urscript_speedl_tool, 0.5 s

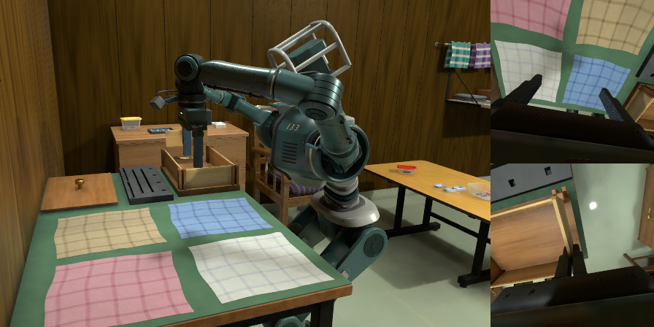R -227 321 1581, 1 100 0, -36 1 93, 5. L -124 242 949, 0 100 0, -34 0 94, 110. Base. Camera 458, 0 26 97, 100 -2 0

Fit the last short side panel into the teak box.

speedl(in_tool([-0.003, 0.002, 0.021, -0.02, 0.01, 0.00]), a=5) # right
rq_move(255) # right
speedl(in_tool([0.000, 0.000, 0.000, 0.00, 0.00, 0.00]), a=5) # left
rq_move(0) # left
set_base([0.000, 0.000, 0.000])
